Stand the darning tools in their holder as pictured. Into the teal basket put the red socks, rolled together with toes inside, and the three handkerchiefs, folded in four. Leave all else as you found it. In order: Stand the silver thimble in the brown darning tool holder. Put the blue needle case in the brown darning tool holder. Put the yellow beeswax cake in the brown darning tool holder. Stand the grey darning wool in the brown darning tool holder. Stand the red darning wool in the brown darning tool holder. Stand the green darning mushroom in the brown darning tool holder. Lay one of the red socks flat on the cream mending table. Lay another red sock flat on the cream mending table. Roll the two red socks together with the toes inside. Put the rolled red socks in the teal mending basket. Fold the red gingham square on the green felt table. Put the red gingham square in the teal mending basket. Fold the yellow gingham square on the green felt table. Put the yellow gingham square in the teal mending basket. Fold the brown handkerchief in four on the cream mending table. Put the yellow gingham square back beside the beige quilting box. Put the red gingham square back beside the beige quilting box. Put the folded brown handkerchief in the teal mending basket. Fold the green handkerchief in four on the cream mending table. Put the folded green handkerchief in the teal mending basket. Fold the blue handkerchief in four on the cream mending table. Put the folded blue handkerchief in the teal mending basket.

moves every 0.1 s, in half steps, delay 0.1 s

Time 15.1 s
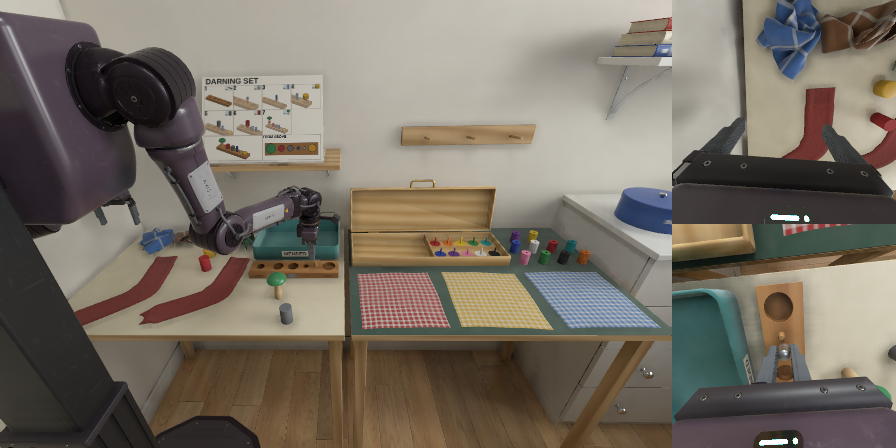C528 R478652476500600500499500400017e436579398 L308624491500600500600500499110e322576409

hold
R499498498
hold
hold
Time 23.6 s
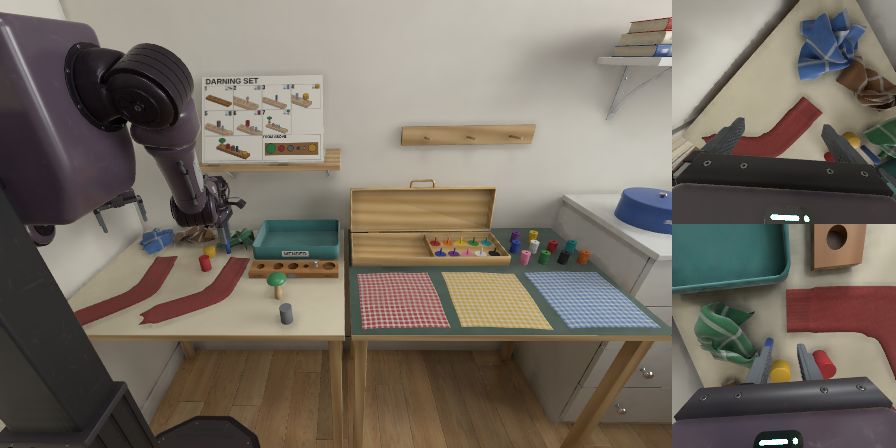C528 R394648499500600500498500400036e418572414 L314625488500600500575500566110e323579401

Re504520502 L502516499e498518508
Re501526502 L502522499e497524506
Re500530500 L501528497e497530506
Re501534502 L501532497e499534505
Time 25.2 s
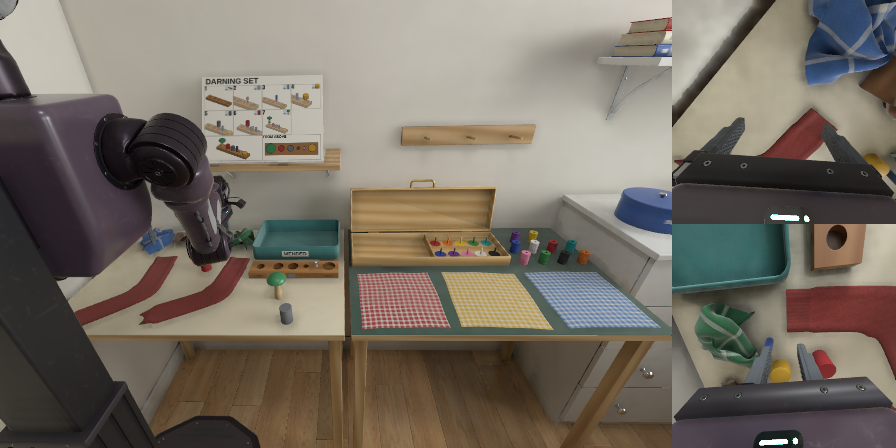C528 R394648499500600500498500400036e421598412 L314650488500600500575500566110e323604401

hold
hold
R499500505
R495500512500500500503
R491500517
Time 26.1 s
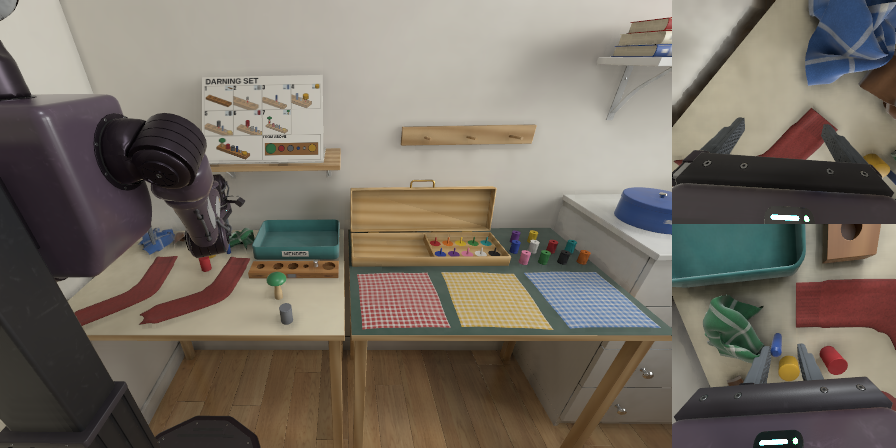C528 R392648505500600500498500400039e419595418 L314650488500600500575500566110e323604401

R497524506
R500526500
R502524499
R502520499
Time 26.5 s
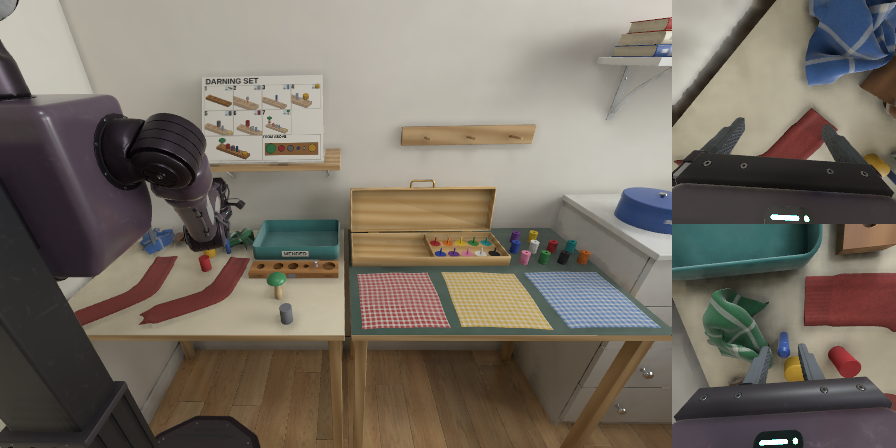C528 R390653507499600500499500400035e417593420 L314650488500600500575500566110e323604401

R501516497
R501508497
hold
R502500496500500500503
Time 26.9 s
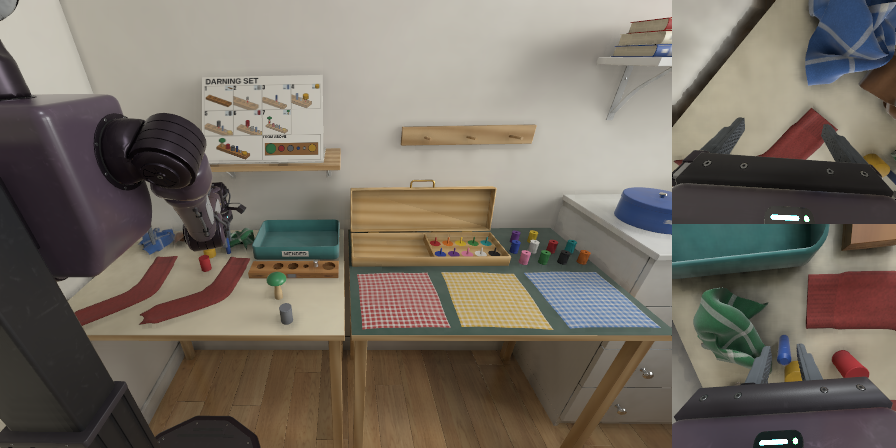C528 R390657507499600500499500400035e417593421 L314650488500600500575500566110e323604401

hold
hold
hold
R502498499500500500497
hold
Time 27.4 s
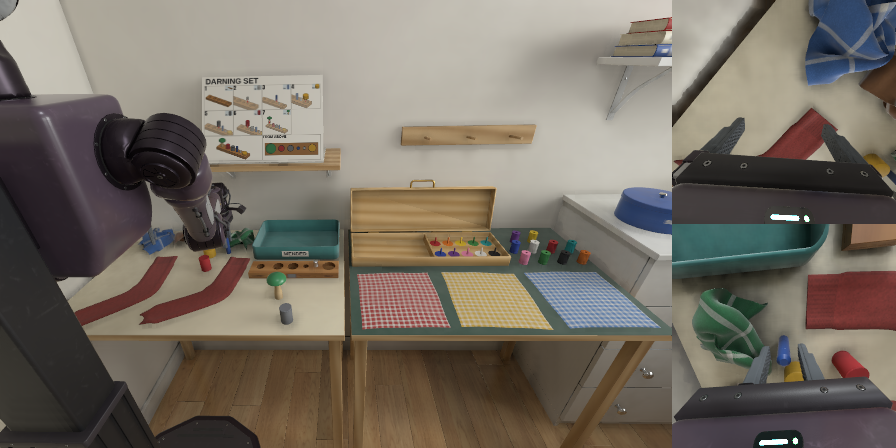C528 R391657507500600500499500400038e417593420 L314650488500600500575500566110e323604401

hold
hold
hold
R501498497500500500496
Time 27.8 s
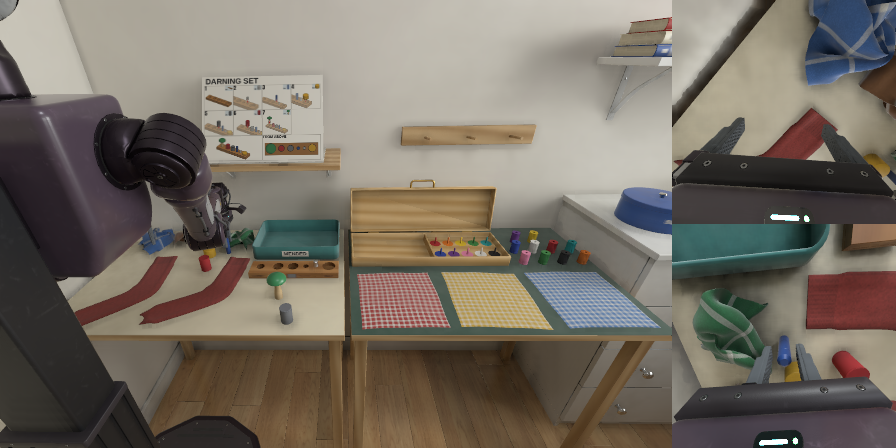C528 R391657507500600500499500400033e417593421 L314650488500600500575500566110e323604401

hold
R501498497500500500496
hold
R502498496502500499496
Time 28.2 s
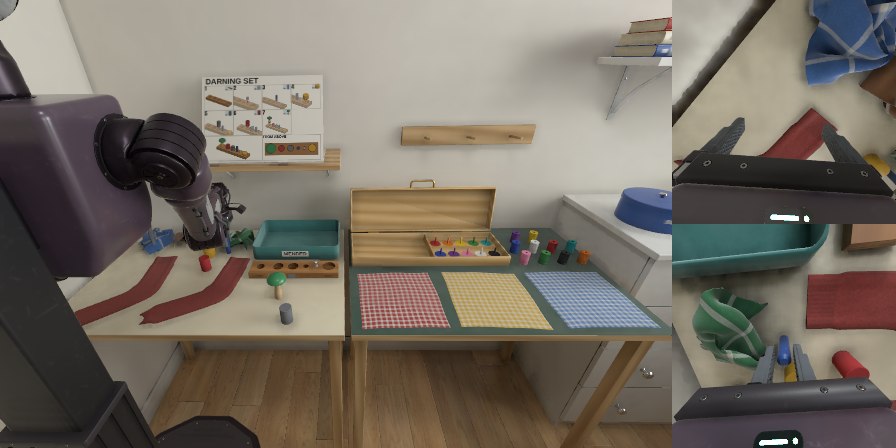C528 R390657507500600500499500400025e417593421 L314650488500600500575500566110e323604401

hold
R503498498500500500496
R502498499
R501498497500500500496
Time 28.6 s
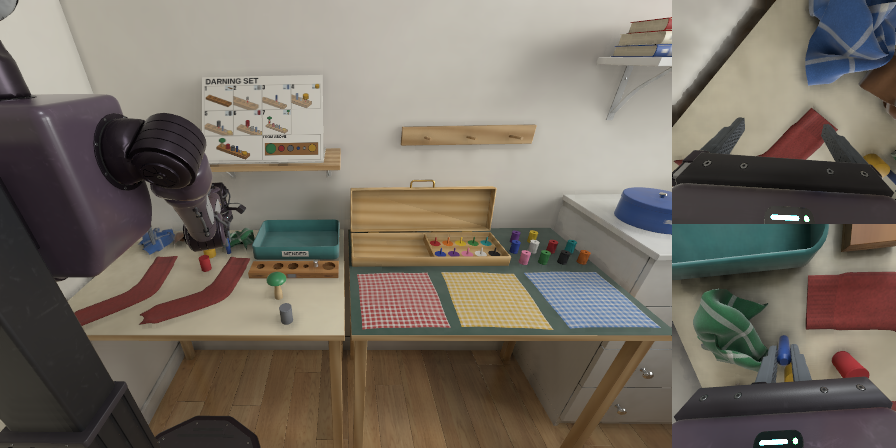C528 R391657507500600500499500400018e417593421 L314650488500600500575500566110e323604401

R501498497
R501498497500500500496
hold
R502498499501500502505
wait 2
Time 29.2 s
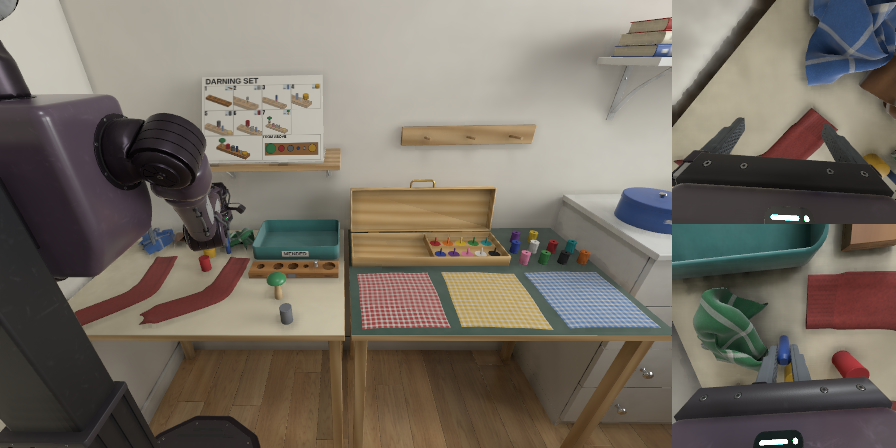C528 R391657507500600500499500400017e417593421 L314650488500600500575500566110e323604401

hold
R504482486
R506466478
R514462464
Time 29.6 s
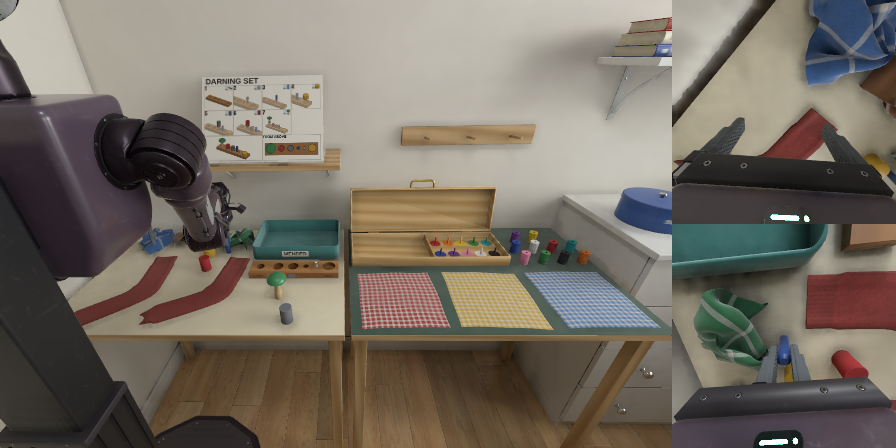C528 R391655507499600500499500400017e417594419 L314650488500600500575500566110e323604401

R522468455
R534474447
R545478446
R556482446
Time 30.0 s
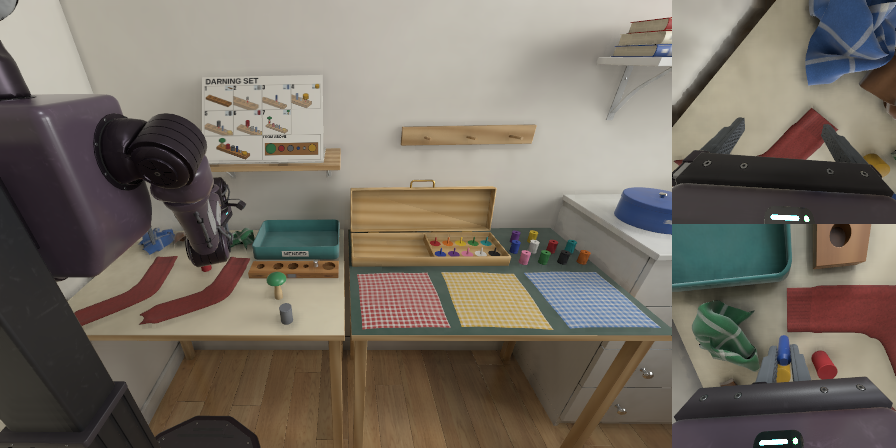C528 R395648498499600501499501400017e422599411 L314650488500600500575500566110e324604401

R565486448
R572488453
R578490459
R584492465
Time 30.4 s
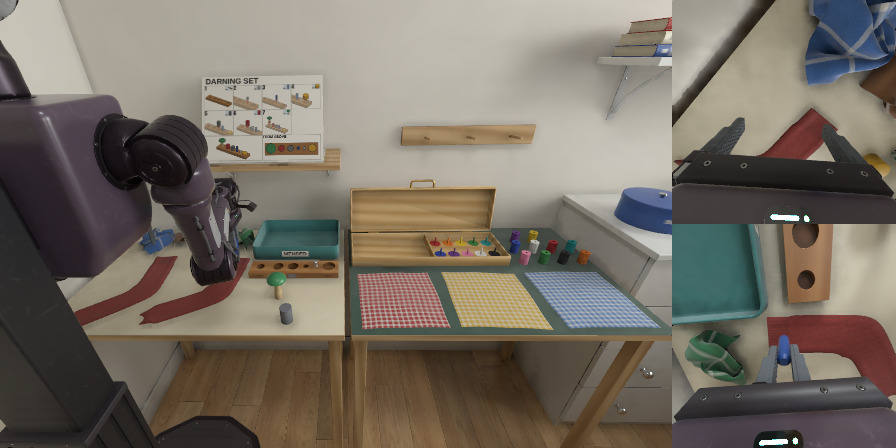C528 R409645487499600501499501400017e429604399 L314650488500600500575500566110e323604401

R588494469
R589494473
R589496478
R588496480
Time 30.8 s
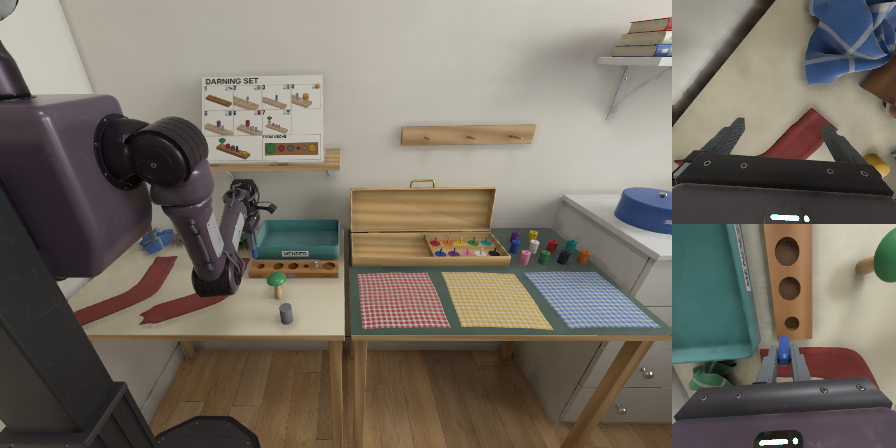C528 R428644480499600500499500400017e432606391 L314650488500600500575500566110e323604401

R588498483
R585500487e502500503
R583502491e503498510
R578502494e508498514
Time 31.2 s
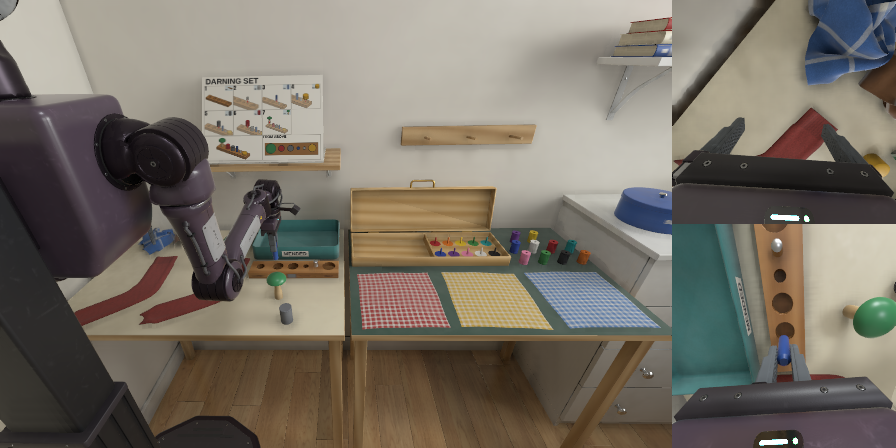C528 R447644477499600500499500400017e433606389 L314650488500600500575500566110e323604401

R574504496e512498516
R567508495e512498516
R560512495e514496515
R545520497e512496512
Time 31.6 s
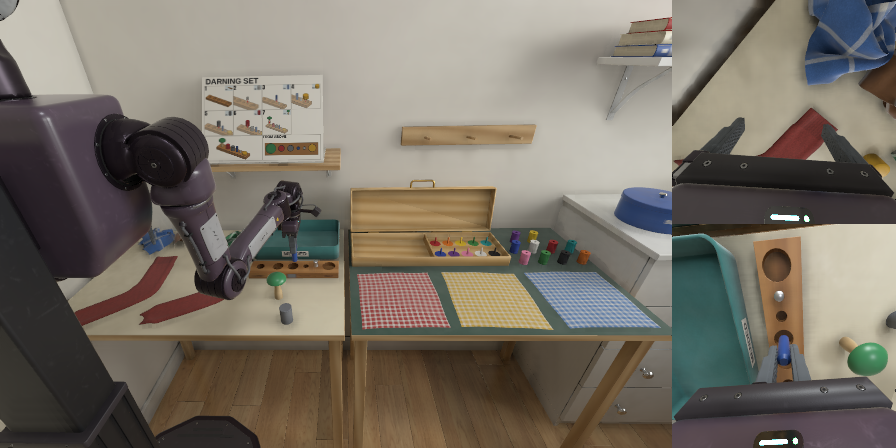C528 R463645476499600500499500400017e435606391 L314650488500600500575500566110e323604401

R531524498e508498509
R517516497e506500506
Re503500505
hold
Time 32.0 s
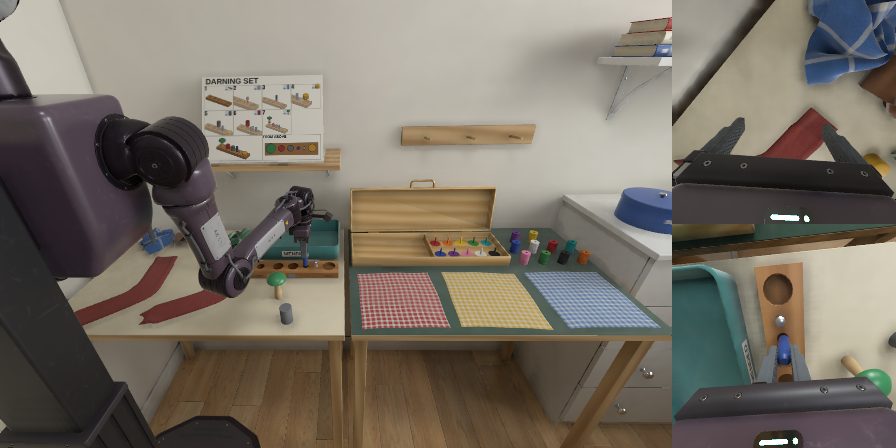C528 R471650476499600500499500400017e436605392 L315650488500600500575500566110e323604401

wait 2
R499498498
hold
R498500501
R498504501
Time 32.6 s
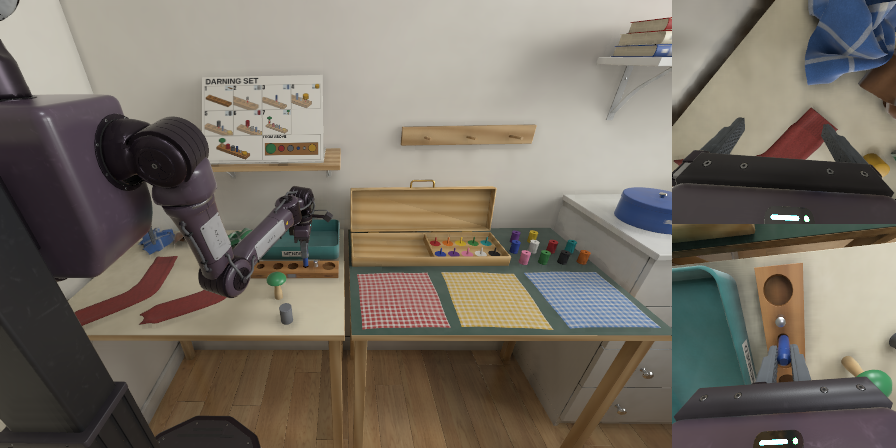C528 R471650476499600500499500400017e436605392 L314650488500600500575500566110e323604401

R498508501
R499508498
R499508498
R499510498
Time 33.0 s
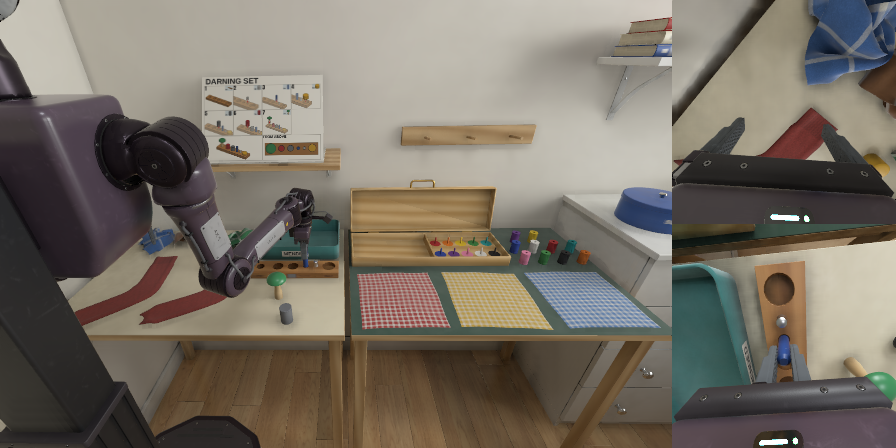C528 R471651476499600500499500400017e436605393 L314650488500600500575500566110e323604401

R499510498
R499508498
R499508498
R499508498
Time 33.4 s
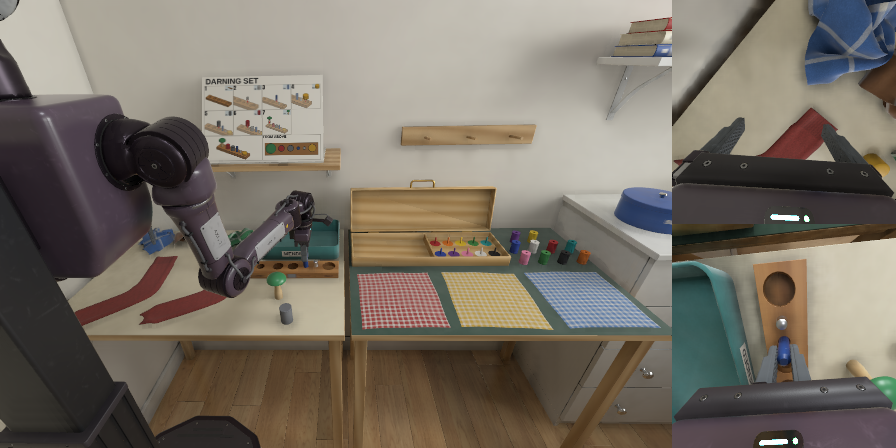C528 R471654476499600500499500400017e436605392 L314650488500600500575500566110e323604401

hold
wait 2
R499498498500500500540
R499498498500500500540
R501498497500500500540
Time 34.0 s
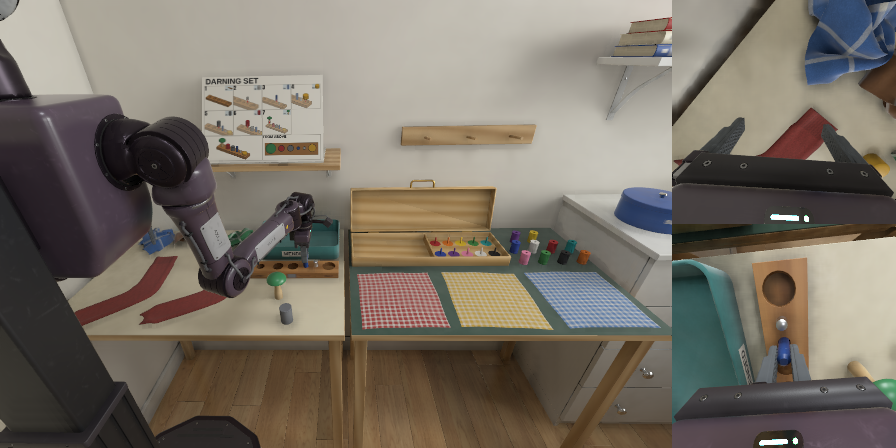C528 R471655476499600500499500400017e436605392 L314650488500600500575500566110e323604401

R501498497500500500539
hold
R499498498
hold
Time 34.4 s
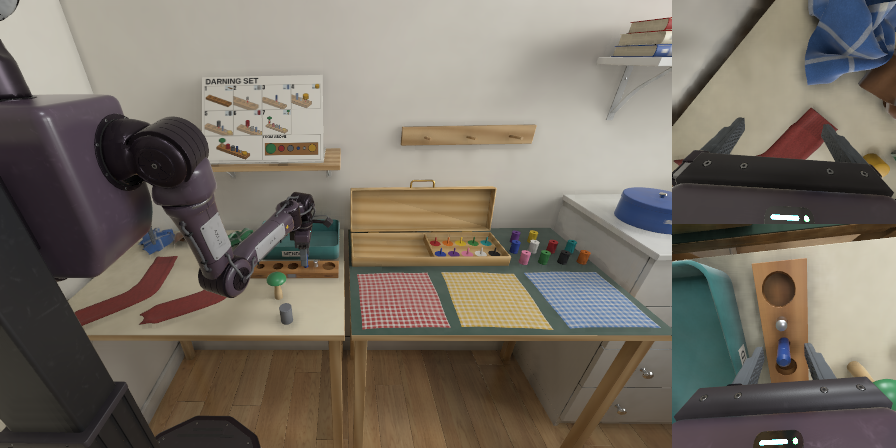C528 R471655476499600500499500400059e436605392 L314650488500600500575500566110e323604401

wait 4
R499498498
Re496498509
hold
Re496498514
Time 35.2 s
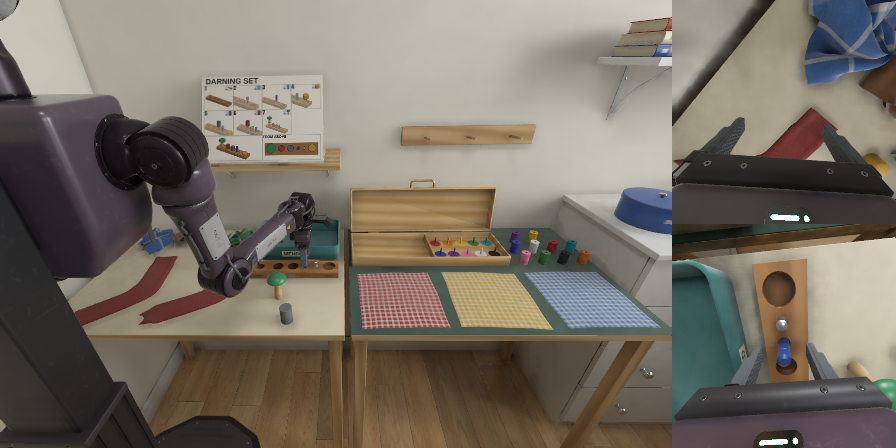C528 R471655476499600500499500400061e436605393 L314649488500600500575500566110e323604401

hold
Re499496517
Re501496521
R496492498
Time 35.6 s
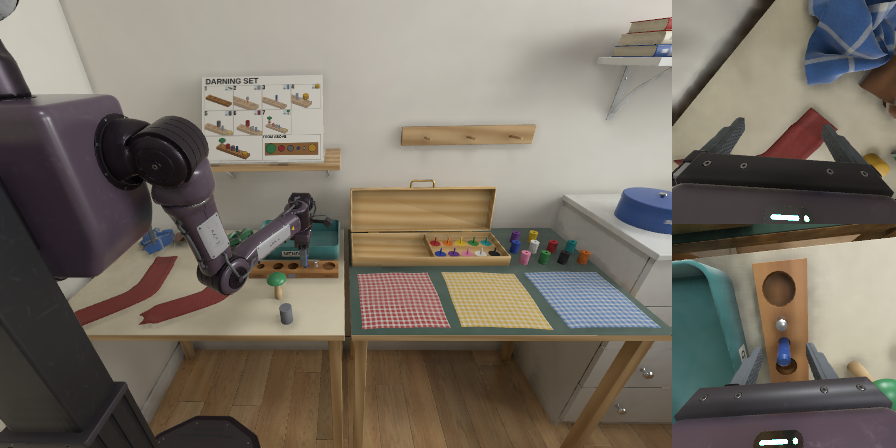C528 R471655476500600500499500400061e435605395 L314649488500600500575500566110e323604401

R490476499500500500500e490496518
R479462501
R462460506
R445464509
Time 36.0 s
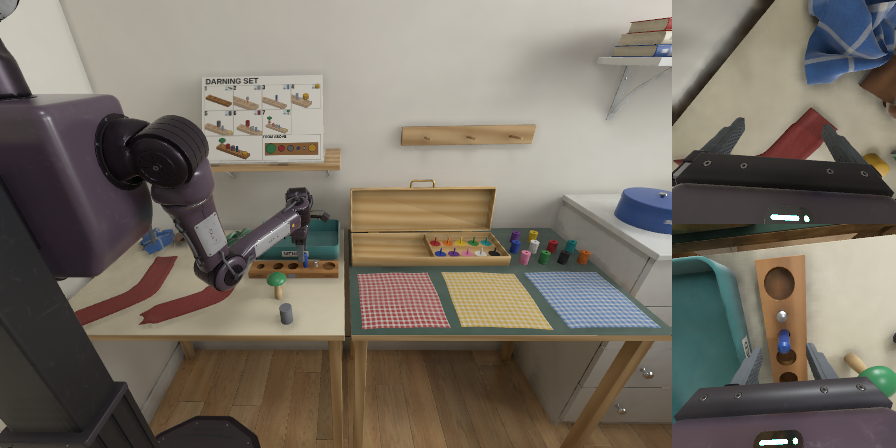C528 R468649477500600500499500400061e432604398 L315649488500600500575500566110e323604401

R433472512
R424480512
R417486517
R413490519
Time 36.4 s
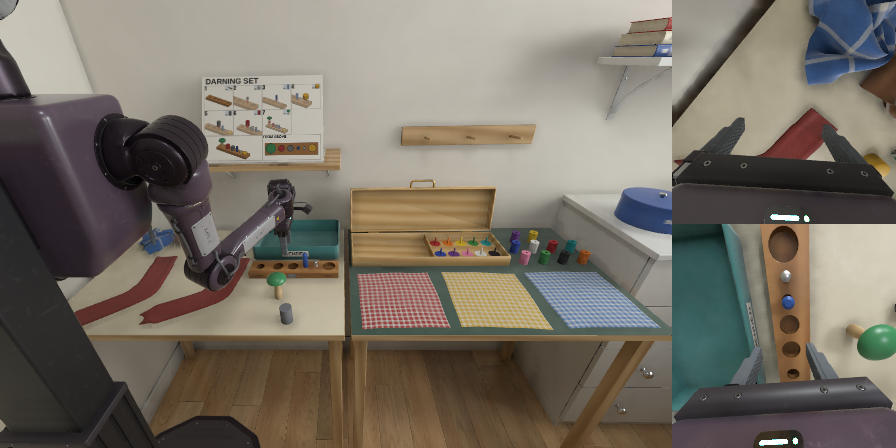C528 R452644480500600500499500400061e426604398 L314650488500600500575500566110e323604401

R410492521
R407496523
R404500526e492494521
R404502526500500500500e493492527
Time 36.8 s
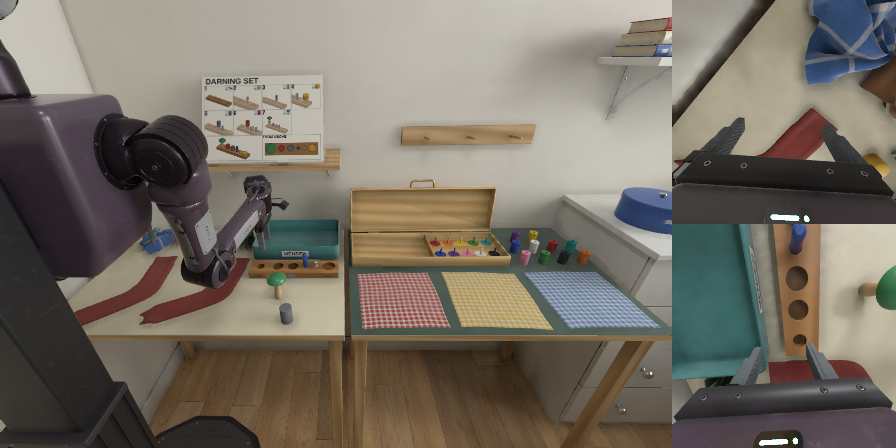C528 R432643485500600500499500400061e424604398 L314650488500600500575500566110e323604401

R404504526e494492529
R407506527e493490532
R407506527e492486537
R409508526e491482540
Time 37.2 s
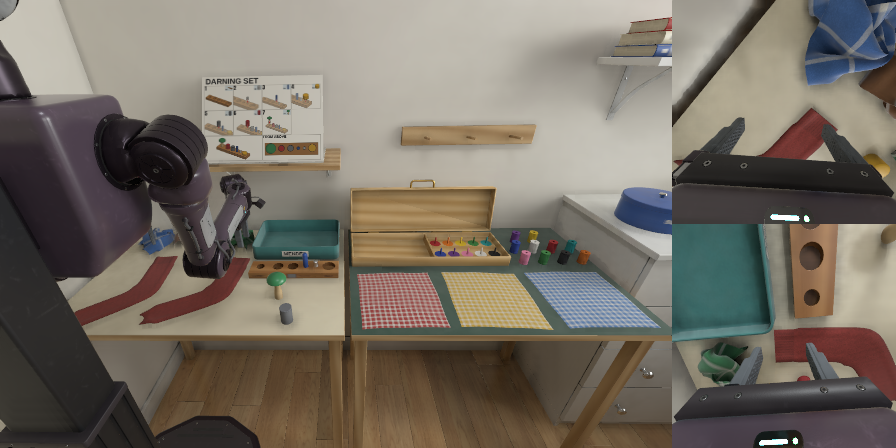C528 R411644492500600499499499400061e423602404 L314650488500600500575500566110e323604401

R411510527e489480541
R416510526e486480543
R421510523e484478544
R428512519
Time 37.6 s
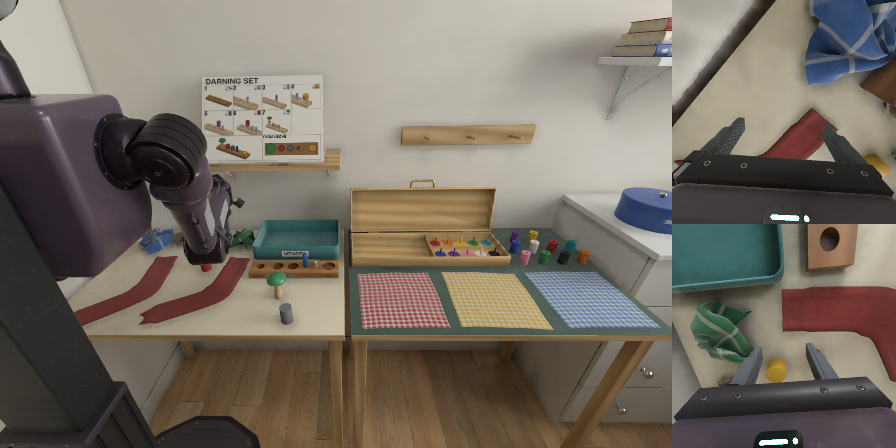C528 R392647498500600499499499400061e420598412 L314650488500600500575500566110e323604401

R434514518
R442518516
R454524509502502499500e488474535
R467524503e493478527
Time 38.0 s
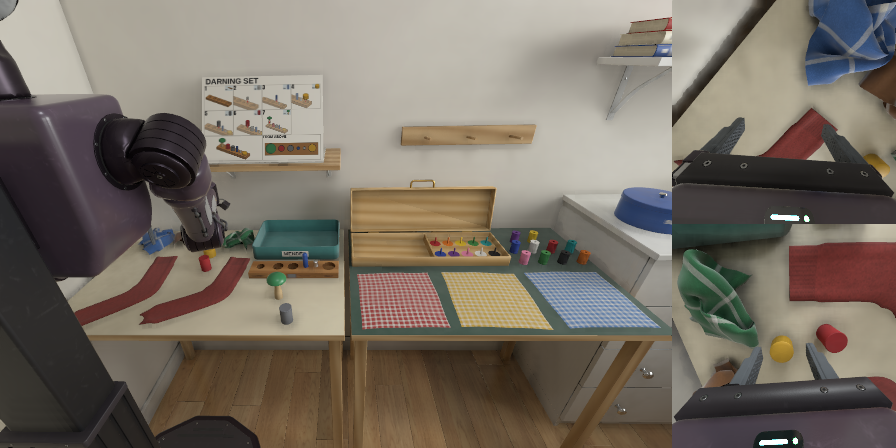C528 R378651502501600499499499400061e416593420 L314650488500600500575500566110e323604401

R487514501501500502500
R499502498
hold
hold
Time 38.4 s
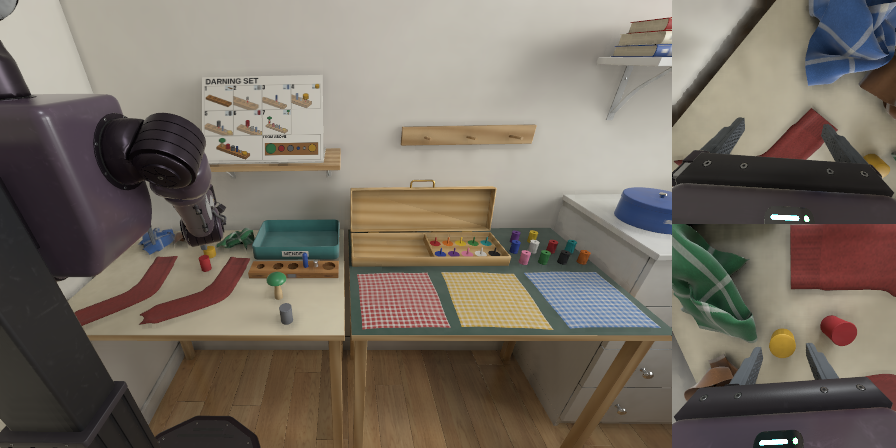C528 R374654502500600500498500400061e415591423 L314650488500600500575500566110e323604401

hold
hold
R503498498
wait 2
R500508500
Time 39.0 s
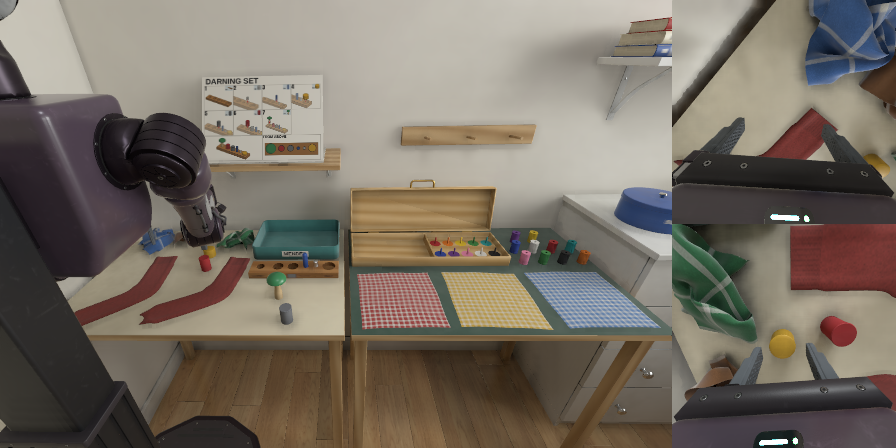C528 R375654502500600500498500400061e415591423 L314650488500600500575500566110e323604401

R497518502
R497524502
R497528499
R499526498
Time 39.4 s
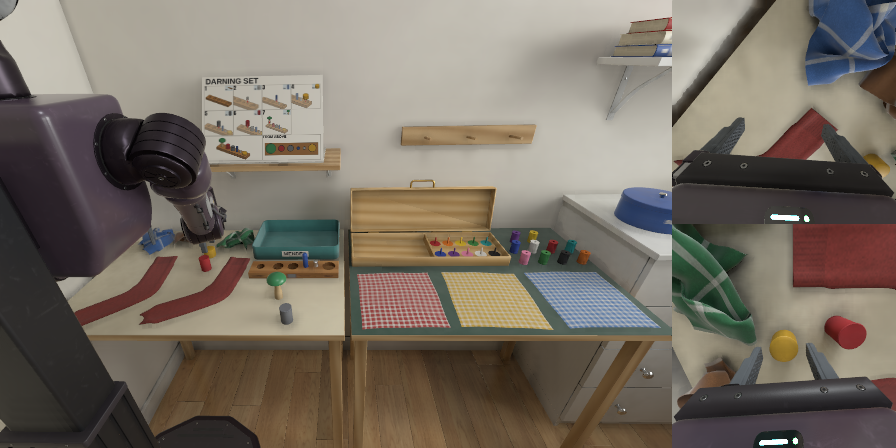C528 R374658503500600500498500400061e415590424 L314650488500600500575500566110e323604401

R502520499
R503512498
hold
hold
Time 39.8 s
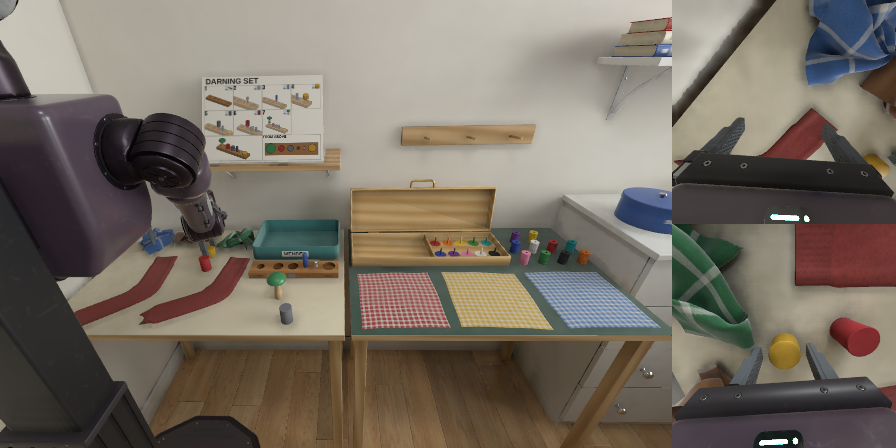C528 R374663503500600500498500400061e415589426 L314650488500600500575500566110e323604401

hold
R501498497501500502496
hold
hold
hold
